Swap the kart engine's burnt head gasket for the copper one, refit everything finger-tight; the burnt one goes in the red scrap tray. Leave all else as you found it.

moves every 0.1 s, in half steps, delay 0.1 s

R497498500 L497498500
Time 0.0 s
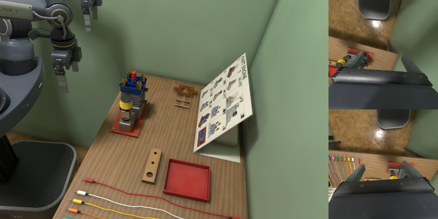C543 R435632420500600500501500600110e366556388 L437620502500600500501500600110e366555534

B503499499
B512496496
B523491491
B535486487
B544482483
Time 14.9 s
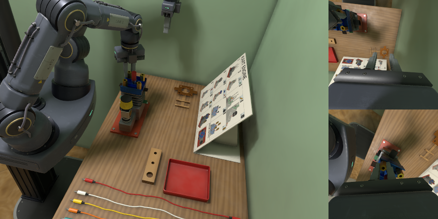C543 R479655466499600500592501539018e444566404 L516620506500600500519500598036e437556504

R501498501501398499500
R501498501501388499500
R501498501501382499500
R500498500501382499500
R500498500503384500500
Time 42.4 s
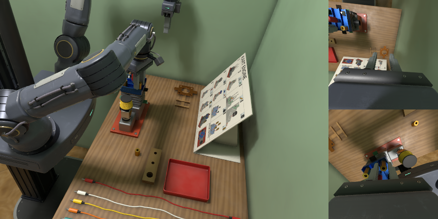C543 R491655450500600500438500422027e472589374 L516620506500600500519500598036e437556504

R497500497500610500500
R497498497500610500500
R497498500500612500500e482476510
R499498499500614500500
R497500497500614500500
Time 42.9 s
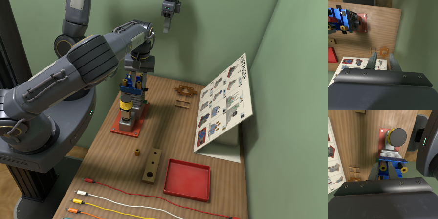C543 R491655450500600500400500509027e467581376 L516620506500600500519500598036e437556504

R497498497500614500500
R497498497500612500500e481480512
R499496499501614499500
R499498499500614500500
R497498500500612500500
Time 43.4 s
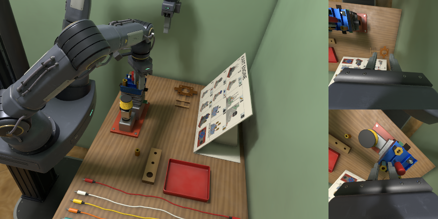C543 R491655449500600500456500590027e461575380 L516620506500600500519500598036e437556504

R497500500500612500500
R497498497501612499500e479482516
R497498497501612499500
R499498499500612500500
R499498499500614500500
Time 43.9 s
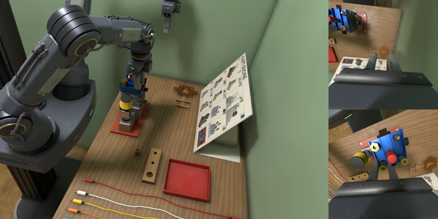C543 R491655449500600500551500586027e455570385 L516620506500600500519500598036e437556504

R499498499500614500500e479486519
R496498499500588500500
R497498497500546500500
hold
hold
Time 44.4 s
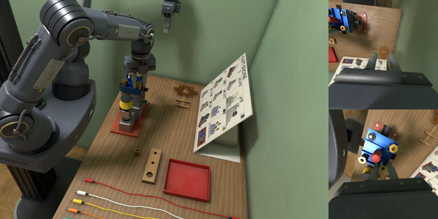C543 R491655449500600500595500532027e450566389 L516620506500600500519500598036e437556504

R499500499501500499500
hold
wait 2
R497498500500500500474
hold
hold
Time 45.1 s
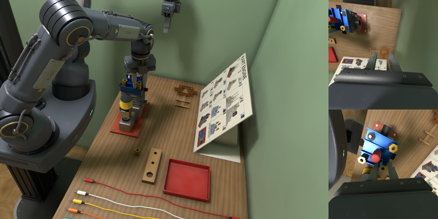C543 R491655449500600500595500531027e450566389 L516620506500600500519500598036e437556504

R497498497
hold
hold
R499498499500476500500
R499498499500432500500
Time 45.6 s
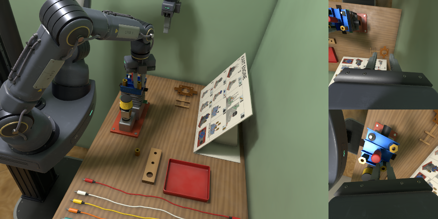C543 R491655449500600500595500533018e450566389 L516620506500600500519500598036e437556504

R499498499500398500500
R499496499500384500500
R499496499500386500500e529520475
R499496499500386500500
R500496500500384500500
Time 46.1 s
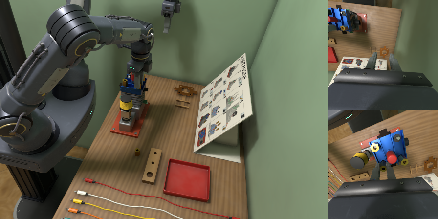C543 R491655449500600500532500595018e455569385 L516620506500600500519500598036e437556504

R500496500500384500500
R500496500500384500500
R500496500500386500500e526528481
R500494500500384500500
R500494500500386500500
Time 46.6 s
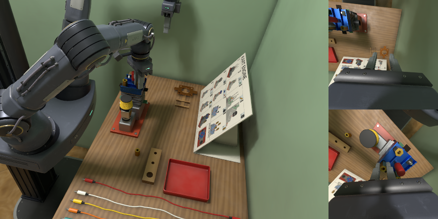C543 R491655449500600500436500577018e461575380 L516620506500600500519500598036e437556504

R500494500500384500500
R500494500500386500500e525530485
R499494501500384500500
R499494501500384500500
R499492501500386500500
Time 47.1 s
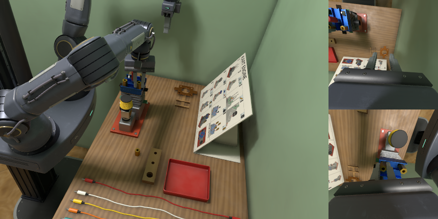C543 R491655449500600500401500484018e467582376 L516620506500600500519500598036e437556504

R499492501500386500500e524532489
R497492500500386500500e524534489
R497492500500384500500e521532492
R497492500500386500500e518528495
R497492500500386500500e517528497
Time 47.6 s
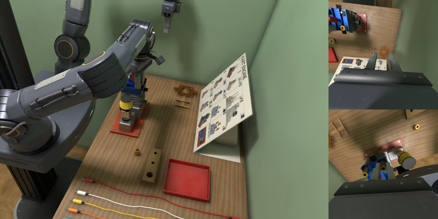C543 R491655449500600500462500407018e473590373 L516620506500600500519500598036e437556504

R497492500500384500500e515528495
R497490500500386500500e514528497
R497490500500386500500e514526500
R497490500500386500500e513526501
R499490499500410500500
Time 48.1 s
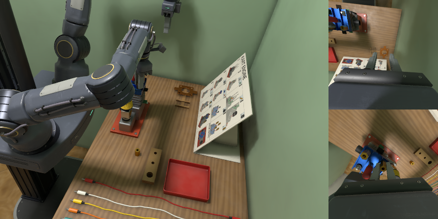C543 R491655449500600500560500420018e477597372 L516620506500600500519500598036e437556504

R499490499500456500500
R499490499500486500500
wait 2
R499490499500502500514
R499490499500502500509
hold
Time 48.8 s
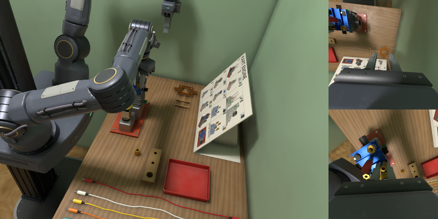C543 R491655449500600500582500442018e478600372 L516620506500600500519500598036e437556504

hold
hold
hold
hold
hold
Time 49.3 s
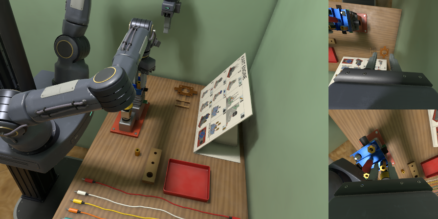C543 R491654450500600500581500442027e478599372 L516620506500600500519500598036e437556504

R497500497500524500500
R497500497500566500500
R496500499500598500500e490480502
R496498499500612500500
R497498497500614500500
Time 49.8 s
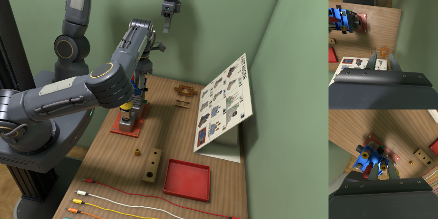C543 R491654450500600500543500410027e476597373 L516620506500600500519500598036e437556504

R499498499500612500500e486474503
R499500499500612500500
R499500499500612500500
R499498499501612499500e485474505
R496498499500612500500
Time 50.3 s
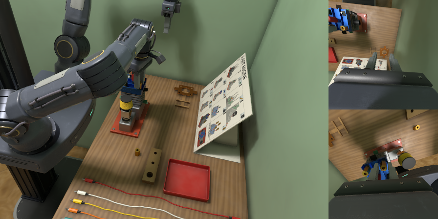C543 R491654449500600500447500415027e472589374 L516620506500600500519500598036e437556504

R497500497500614500500
R499498499500610500500e483476509
R499498499500612500500
R499500499500614500500
R496500499500612500500
